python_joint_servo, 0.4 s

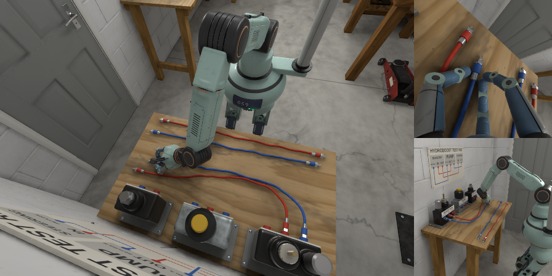R joints 11 50 96 107 -52 42, 499 -291 902, -4 -77 -64, -99 -6 13, 18, tips 0 -34 146, 7 4 147, -8 4 147. Torso joints 312. Base. Camera 740 57 1631, -45 -22 -86, -29 95 -8
arm.servo_j([0.185, 0.866, 1.675, 1.874, -0.903, 0.732])
arm.gripper.move(0.018)
arm.move_thumb(0.000, -0.034, 0.146)
arm.move_index(0.007, 0.004, 0.147)
arm.move_middle(-0.008, 0.004, 0.147)
torso.move(0.312)
base.move(0.000, 0.000, 0.000)

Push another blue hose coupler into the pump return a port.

arm.servo_j([0.186, 0.885, 1.668, 1.863, -0.898, 0.744])
arm.gripper.move(0.016)
arm.move_thumb(0.000, -0.033, 0.147)
arm.move_middle(-0.008, 0.002, 0.146)
